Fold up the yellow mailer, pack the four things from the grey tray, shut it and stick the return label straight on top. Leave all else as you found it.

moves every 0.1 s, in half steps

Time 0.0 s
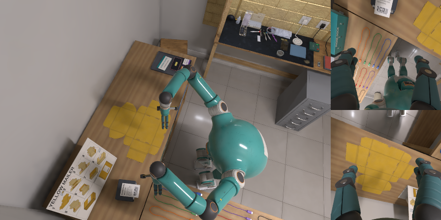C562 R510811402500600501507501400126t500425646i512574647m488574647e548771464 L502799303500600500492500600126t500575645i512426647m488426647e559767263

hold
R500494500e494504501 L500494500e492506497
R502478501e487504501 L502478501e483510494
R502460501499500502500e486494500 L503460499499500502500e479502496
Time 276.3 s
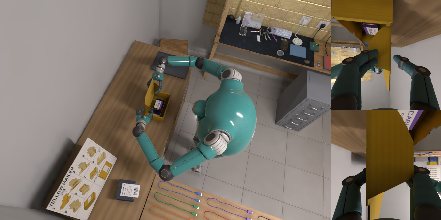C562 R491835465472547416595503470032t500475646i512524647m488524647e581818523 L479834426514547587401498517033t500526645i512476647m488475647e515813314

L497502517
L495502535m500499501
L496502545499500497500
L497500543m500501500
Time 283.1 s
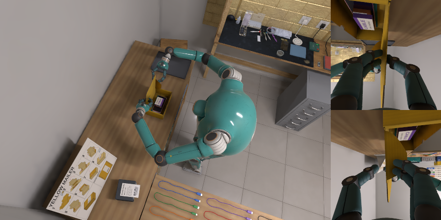C562 R497835491462547421591502458031t500475645i512524646m488523646e593815531 L480834448521547586403499524002t500505643i512487646m488484645e508814335

R493500458
R495498466
R498502477m500501500 Lt500484491i500517493m500515493
Lt500481489i500519492m500517492
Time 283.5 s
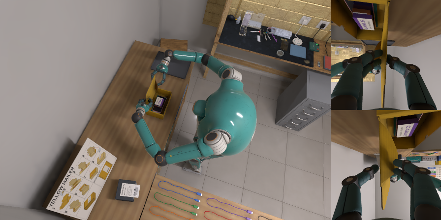C562 R496835484461546420590503457032t500475645i512524646m488525647e593816530 L480834448521547586403499524002t500505643i512487646m488484644e508814335

Lt500478487i500522490m500520491
Lt500477485m500521490
Rm500499500 Lt500480488i500520491m500518492
Lt500477485i500522489m500520490
Rt500504500i500497501m500499500
R497500501t500505500i500496501 Lt500477486i500522490
R494500499t500505500i500496500
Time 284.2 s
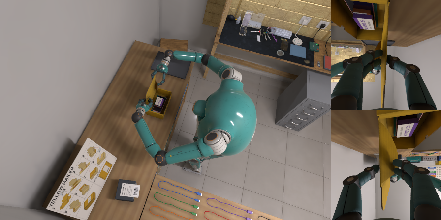C562 R496835485461546420590503457029t500478645i512522647m488525647e593816530 L480834448521547586403499524002t500505643i512487646m488485644e508814335

R491500499t500505500i500494500m500499500 Lt500480488i500520491m500519491
R493500500t500505500i500494500 Lt500479487i500521491
R493500500t500505500i500495500m500499500 Li500520491
R494500499t500505500i500494500 Lt500485492i500516494m500514494
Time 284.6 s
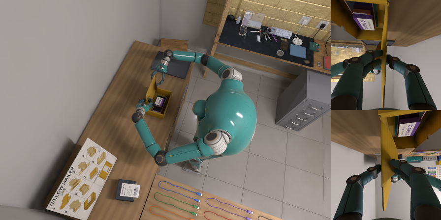C562 R494835485461546420590503457020t500484645i512517647m488526647e591816529 L480834448521547586403499524002t500505643i512487646m488485644e508814335

R494500499t500505500i500499499 Lt500486493i500515494
Rt500501500i500498500m500498500 Lt500483490i500518492m500516492
Rt500504498i500494498m500495499 Lt500480488i500520491m500518491
Rt500505498i500492498m500494499 Lt500477486i500522490m500521490
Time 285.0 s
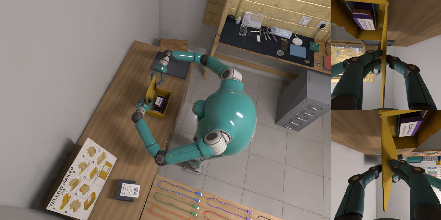C562 R494835484461547420590503457016t500487645i512516647m488524647e591816529 L480834448521547586403499524002t500505644i512487646m488485644e508814335

Li500522489
Rt500506498i500493498m500496499 Lt500481490i500519492m500518492
Rt500507498i500493498m500496499 Lt500485492i500516493m500515493
Rt500508497i500492497m500496499
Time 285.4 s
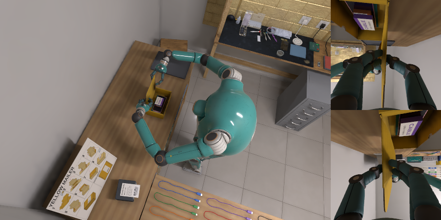C562 R493835484461547421590503457011t500489645i512514647m488520646e591816529 L480834448521547586403499524002t500505644i512487646m488485644e508814335

R500498500t500508497i500492497m500495499
Rt500508497i500491497m500495499
Rt500509496i500490496
Rt500509496i500489496m500496499
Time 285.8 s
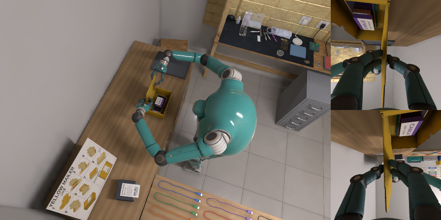C562 R493835484461546421590503457006t500492644i512512646m488517646e591816529 L480834449521547586403499524002t500505644i512487646m488485644e508814335

R500500500t500510496i500488496m500496499
Rm500494498
R501500498t500510496i500488496m500493498 L499500497
R500500493t500511495i500486495 L498500492
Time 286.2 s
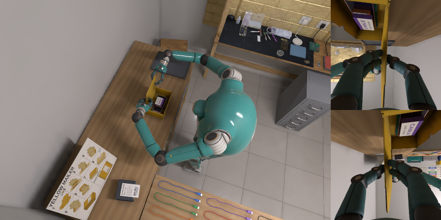C562 R493835484461546420590503457002t500493644i512511647m488514645e591816529 L480834448521547586403499524002t500505644i512487646m488485644e508814335

R500500486t500513494i500486494m500493497 L499500483
R498500473t500514493i500485494m500492497 L499500471
R498498461i500484493m500491497 L498500461
R500500455t500515492m500491496 L497500456
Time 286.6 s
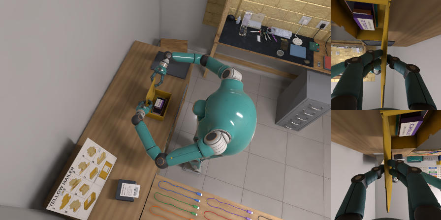C562 R493835479461547420590503457001t500493644i512510647m488513645e590817528 L480834443521547586403498524002t500505644i512487646m488485644e509814330

R499500452t500516492i500483493m500490496 L497500451t500483491i500517493m500517492
R497500451 L497500451t500485493i500516494m500516493
R496498453t500517491i500482492m500489496 L496500453t500482490i500518492m500518491
R499498464t500518490i500481491m500488495e494500499 L497500463t500485492i500516494m500516493
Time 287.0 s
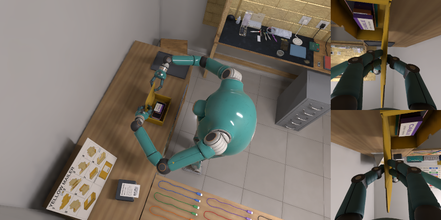C562 R493835469461547421590503457001t500493644i512510647m488513645e588819526 L479834433521547586403498524002t500505644i512487646m488485644e512814323

R500500477 L500500477
R500500488 L500500488
R499498494 L499500494
hold
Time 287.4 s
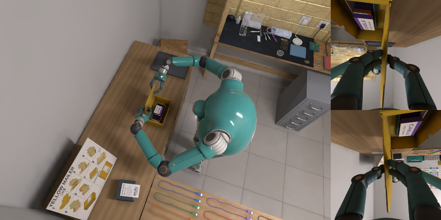C562 R492835465461547421590503457001t500493644i512510647m488513645e588819526 L479834429521547586403498524002t500505644i512487646m488485644e512814320

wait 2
Rt500510496i500490496m500494498 Lt500492496i500508497m500508497
Rt500499500i500499500m500499500 Lt500501500i500501500m500501500
Rt500499500i500501500m500502500 Lt500501500i500499500m500499500
R501500498t500498500i500503500m500503500 Lt500502500i500497500m500497500
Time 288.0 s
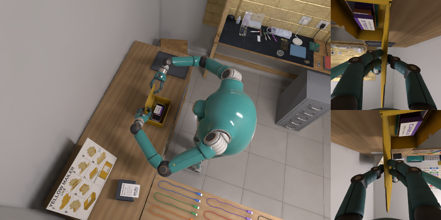C562 R492835465461547421590503457004t500491645i512511647m488514645e588819526 L479834429521547586403498524005t500507645i512486647m488484645e512814320

Rt500497500i500504500m500504500 Lt500503500i500496500m500496500
Rt500490499i500509499m500509500 Lt500513500i500492500m500491501
Rt500483499i500515499m500516500 Lt500525500i500482499m500480501
Rt500483499i500511499m500517500 Lt500531499i500477499m500468500
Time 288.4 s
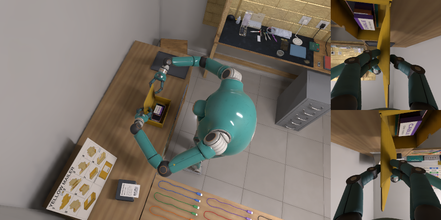C562 R493835465461547421590503457023t500481645i512519647m488523646e588819526 L479834429521547586403499524027t500520645i512478647m488474646e512814320

Rt500490500i500506500m500514501 Lt500529500i500474500m500459498
Rt500498501m500509501 L500500500t500526500i500474500m500456493
Rt500502501 Lt500524501i500472500m500474498
Rm500498500 Lt500527500i500475500m500485499
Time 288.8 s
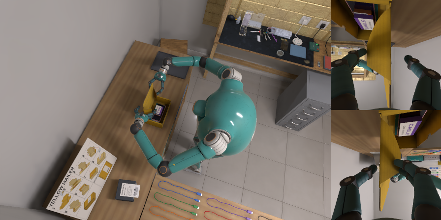C562 R493835465461547421590503457043t500472645i512525646m488537646e588819526 L479834429521547586403499524094t500551645i512450647m488430643e512814320

Rt500502500m500492500 Lt500523498i500473495m500485495
Ri500499500m500489500 Lt500524492i500474490m500480489
Rm500489500 Lt500523487i500477487m500478486
Rm500490500 Lm500487491
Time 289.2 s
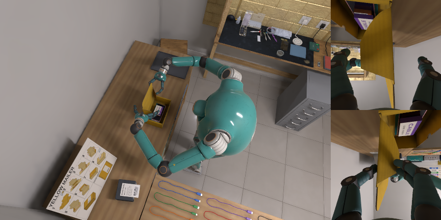C562 R493835465461547421590503457037t500474645i512525646m488530647e588819526 L479834429521547586403499524126t500585639i512413639m488406634e512814320

Rm500492499 Lt500510492m500497497
Rm500494499 Lm500504502
Lm500504503
Lm500502501
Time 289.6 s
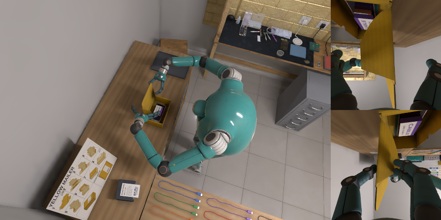C562 R493835465461547421590503457033t500474645i512525646m488523646e588819526 L479834429521547586403499524126t500595631i512406633m488405633e512814320

Rm500498500
hold
Rm500499500
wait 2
Rm500501500
R503500507 L500498493
R511500516 L502496482e503492483
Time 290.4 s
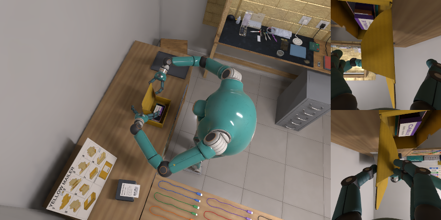C562 R493835466461547421590503457034t500474645i512525646m488524647e588819526 L479834428521547586403499524126t500595631i512406633m488406633e513814320

R519498531 L501494465e509488470
R526496545 L497492448e513490464
R528488557504500498500 L491490443e513490464
R526480564512500496500 L487492445
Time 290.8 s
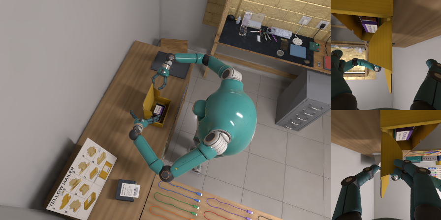C562 R498834475461548421590503457034t500474645i512525646m488525647e594817530 L478832419521547586403498524126t500595631i512406633m488406633e515812312

R521462560521498492500 L485492453500502500500
R517444553528498489500m500501500 L487496461498502499500
R509428531533498488500 L490496468
R499418502536498487500 L489496469
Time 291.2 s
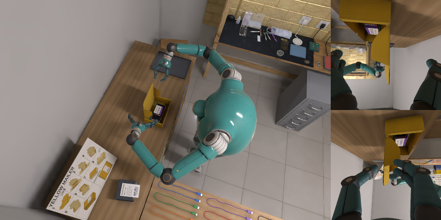C562 R501821486467567434591505459034t500474645i512525646m488525647e594803536 L475831409521547585403499525126t500595631i512406633m488406633e517811308

R489414479537498486500 L490496468497502501500
R485416467537498486500e427412485 L490498468
R481426451535498486500 L491500469
R476442436535498486500 L496508469500502500500
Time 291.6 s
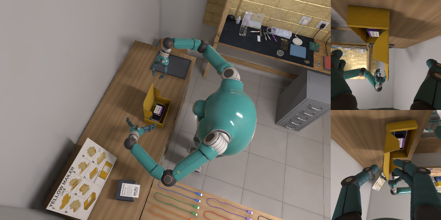C562 R499806480474584452592506461034t500474645i512525646m488525647e579785533 L473830403522548585403499526126t500595631i512406633m488406633e518809306

R473464422536498484500 L501514472498502499500
R471482414537498486500 L505520480498502499500
R471492411536498487500 L510526487e509502489
R471496411536498487500 L515530495499502502500
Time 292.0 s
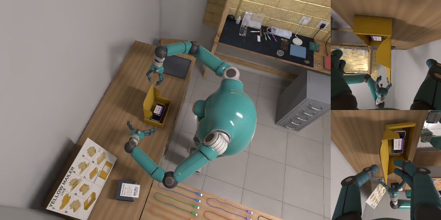C562 R492801461486597479593506465034t500474645i512525646m488525647e558774518 L474835399524549584404499527126t500595631i512406633m488406633e520810304

R472504412536498487500 L515528498
R475516416535498486500e436452394 L516530501498502499500
R482518439527498491500e460456416 L517528503
R491510473515498495500e483476459 L517528503497502501500
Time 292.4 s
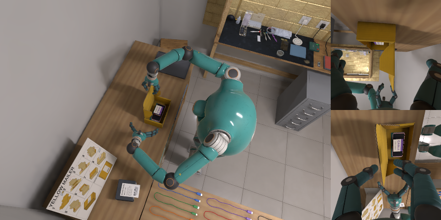C562 R487803447494600502595506468034t500474645i512525646m488525647e545764496 L478842399525550583404499529126t500595631i512406633m488406633e521812303

R499504494 L518526504
L518532504
L516526505
L515528502498502499500
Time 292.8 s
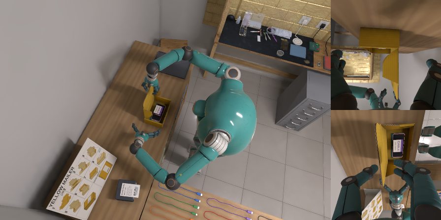C562 R487804447494600502595506468034t500474645i512525646m488525647e544763495 L482848400525551583404499529126t500595631i512406633m488406633e523815302

L517530503
L516528505
L516528508499502502500
L517528511
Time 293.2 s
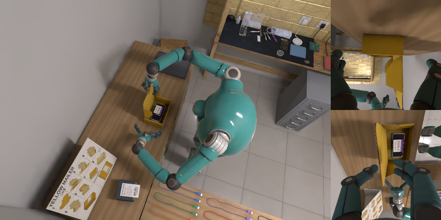C562 R487804447494600502595506468034t500474645i512525646m488525647e544764495 L485854401526551582405499531126t500595631i512406633m488406633e525818302

L516526512497502501500
L515522517
L512518522e495504511
L512518526498502499500
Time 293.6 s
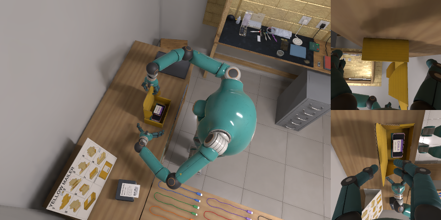C562 R487804447494600502595506468034t500474645i512525646m488525647e544763495 L488859405527552581405500531126t500595631i512406633m488406633e525820304

L507512526
L506510520
L504504512
hold
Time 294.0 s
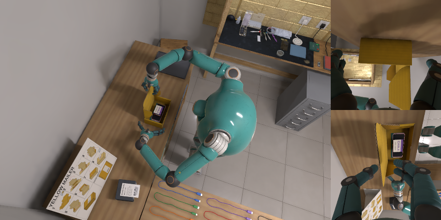C562 R487804447494600502595506468034t500474645i512525646m488525647e544763495 L489860409527553581405500532126t500595631i512406633m488406633e524822307

hold
L500500500
hold
R493512503501500503500t500505500i500495500m500495500 L503506514t500493506i500509506m500509506
R484534507502500508500 L510516537t500490509i500512509m500512509
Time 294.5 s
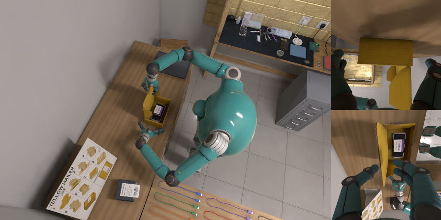C562 R487805447494600502595507468032t500475645i512524646m488525647e544764495 L490861410527553580405500532126t500594633i512407634m488407634e524822308

R480546509504500512500t500505500m500495500 L515522547t500489508i500511508m500511508
R484540507503500514500t500505500i500495500m500495500 L512516541t500487508i500513508m500513508
R491524504505500515500t500505500i500495500m500495500 L507508526t500494503i500504502m500504502
R497510501505500515500t500505500m500495500 L503504511499498502500t500493503i500505502m500506502
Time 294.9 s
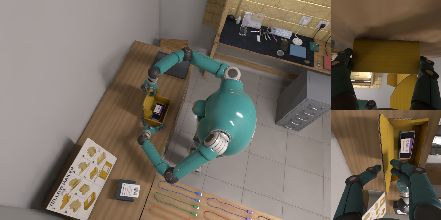C562 R483813449483598506593518469018t500482645i512517646m488517647e545768498 L492864418527553580405500532126t500581642i512421644m488418642e523825313

R503502499505500515500t500505500i500495500m500495500 Lt500494503
R503500499507500516500t500505500i500495500m500495500 Lt500492504i500505502m500508504
R502500501507500516500t500505500i500495500m500495500 Li500505502
R503500499504500517500t500505500i500495500m500495500 Lt500491503i500505502m500508503
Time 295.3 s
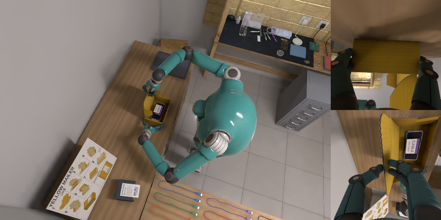C562 R483813449471595510591530470006t500488645i512512647m488512647e546768500 L492864418526553580405500531126t500580643i512423644m488420643e523825313

R503500499504500517500t500505500i500495500m500495500 Lt500490504i500506503m500510504
R503500499505500515500t500505500i500495500m500494500 Lt500489504i500507503m500510504
R506502499507500519500t500501500i500499500m500499500 Lt500488505i500508503m500510504
R511504497509500527500t500512494i500491496m500490495
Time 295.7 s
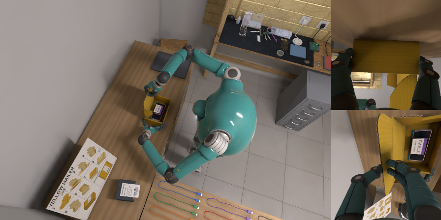C562 R484813448458590514585544472002t500490646i512509647m488509647e548768503 L492864418526553580405500531126t500579643i512423645m488421643e523825313

R515506495510500532500t500523486i500483491m500482490 Lt500486505i500510503m500511504
R517508496511502535500t500531479i500477487m500476486
R515510495511502535500 Lt500484506i500511504m500512505
R515510495511500531500m500477488
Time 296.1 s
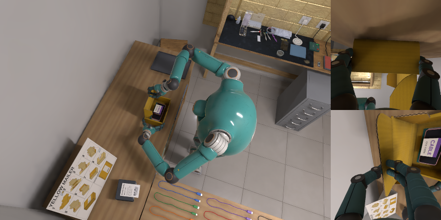C562 R487814447438575521572566477000t500492645i512507646m488508646e550770506 L492864418526553580405500531126t500579643i512424645m488422643e523825313

R512514496509500527500 Lt500482506i500513504m500513505
R508518498507502526500
R506522499507502523500 Lt500480507i500514505m500515506
R503528499506500520500
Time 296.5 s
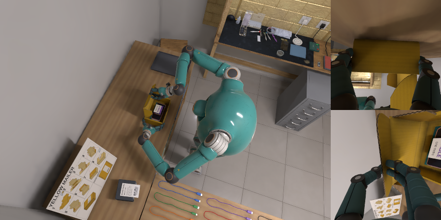C562 R489816447425561524558579480000t500492644i512507645m488507646e549772506 L492864418526553580405500531126t500579643i512424645m488422644e523825313

R494534501507500516500 Lt500479507i500516505m500516506
R482540506508502514500 Lt500478507m500517506
R470542510506502513500 Lt500476507i500517505m500518506
R464544513504500512500t500526483i500478488m500477488 Lt500475507i500518505
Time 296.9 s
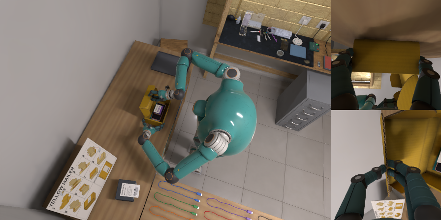C562 R485822448418551527549586484000t500494643i512507646m488508646e548777504 L492864418526553580405500531126t500579643i512424645m488423644e523825313

R458548514504500512500 Lm500519506
R454554516504500509500 Lt500474508i500520506m500520507
R455554515503500507500 Lt500476507i500518505m500518506
R460550515502500504500t500524486i500476487m500475487 Lt500480507i500514505m500514506
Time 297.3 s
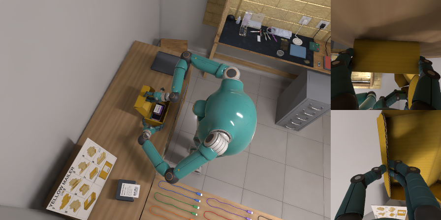C562 R476830451414543528541590486000t500493643i512506646m488507646e548784504 L492864418526553580405500531126t500579643i512424645m488423644e523825313

R475548510503500499500 Lt500483506i500512504m500512505
R491538506t500528483i500480488m500479488 Lt500486505i500510503m500510504
R506526501e497504498 Lt500488505i500509503m500510504
R517516496500500493500 Lt500481507i500514505m500515506
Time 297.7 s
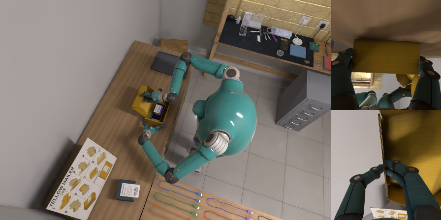C562 R473832452413541528539591487000t500490645i512504645m488504646e548785503 L492864418527553580405500531126t500579643i512424645m488422644e523825313

R533504492497500489500 Lt500485506i500511504m500512505
R552486485497500486500 Lt500479507i500515505m500516506
R565478482496500483500 Lt500474508i500520506m500520507
R569476480496500483500 Lt500466508i500526506m500527507
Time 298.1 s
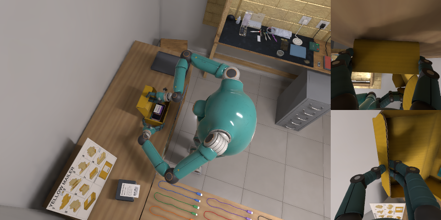C562 R482828449416548527545588485000t500493643i512506646m488506646e548782504 L492864418526553580405500531126t500579643i512424645m488422644e523825312

R570478478497500486500t500527484i500477487m500477486 Lt500467508m500526507
R573486477497500486500 Lt500470508i500523507m500523507
R565496479497500486500i500476486m500475485 Lt500472507i500522506m500521506
R551502482 Lt500479506i500517505m500515505
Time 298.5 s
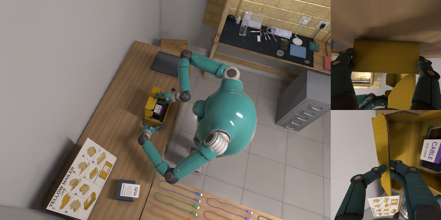C562 R498824444421555526552583482000t500494643i512507646m488507647e547780503 L492864418526553580405500531126t500578643i512424645m488423644e523825312

R531506489500500493500 Lt500485505i500512504m500511504
R513506494 Lt500489505i500510504m500508504
Rt500525485i500475485 Lt500489504i500509503
Lt500482507i500515505m500514506
Lt500478507i500517505m500517506
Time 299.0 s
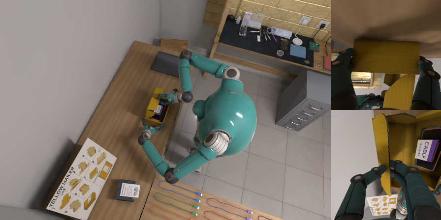C562 R501824443421556526553583483000t500494643i512507646m488507647e547780502 L492864418526553580405500531126t500579643i512424645m488422644e523825312

R500500500500500500500 Lt500474508i500522506m500522507
Li500522507
hold
hold
